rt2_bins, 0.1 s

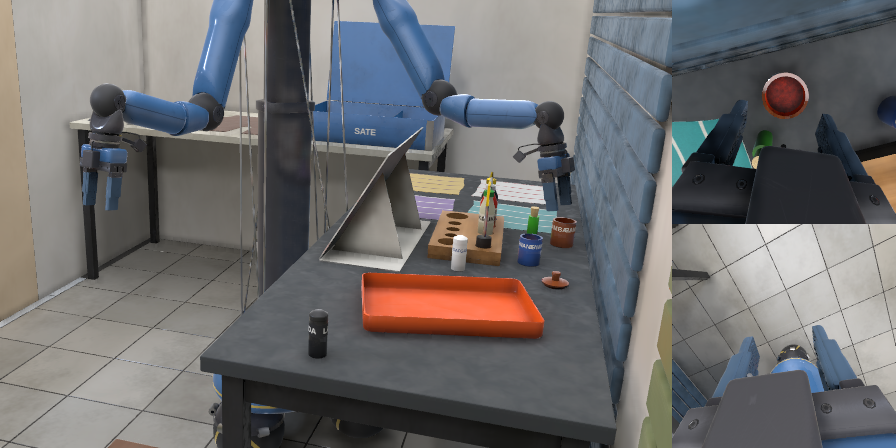R 356 -618 133, 10 -14 -99, -82 -57 0, 60. L 605 473 107, 23 11 -97, 44 -90 0, 76. Base. Camera 1956 -800 568, -86 41 -29, 42 91 4

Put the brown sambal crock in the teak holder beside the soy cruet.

0 128 128 128 128 128 128 92 130 129 120 128 128 128 48 128 128 128
